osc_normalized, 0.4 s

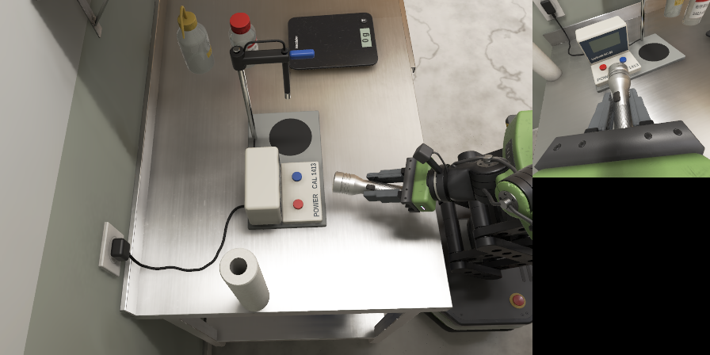R 441 72 86, 82 -22 -53, -25 -97 0, 30. Camera 591 451 971, 7 -42 -90, -100 1 -8

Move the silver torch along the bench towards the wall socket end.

[-0.113, 0.532, -0.144, -0.008, 0.006, 0.302, 0.97]
